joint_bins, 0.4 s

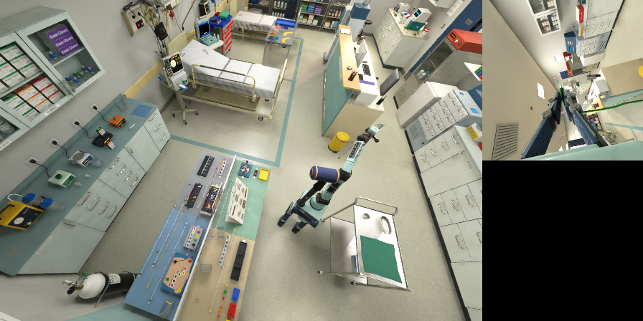R joints -26 9 -21 57 -42 33 -50, 684 -8 1705, 96 -27 1, 0 -1 -100, 10. Torso joints 400. Base. Camera -999 307 2764, 44 31 -84, 64 -77 5

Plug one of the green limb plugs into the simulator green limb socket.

128 128 128 128 128 128 128 0 128 154 136 137
